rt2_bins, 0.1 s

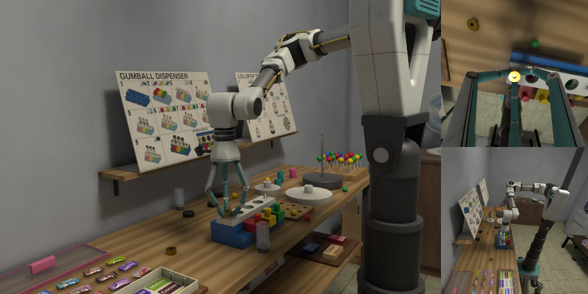R 396 128 893, 0 -1 -100, -16 -99 1, 22, tips 0 -17 199, 15 9 199, -14 9 199. Base. Camera -308 808 1235, 72 -68 -16, -69 -72 -4

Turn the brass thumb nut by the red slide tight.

0 128 128 128 128 128 87 245 128 128 128 128 128 128 128 128 128 128 128 128
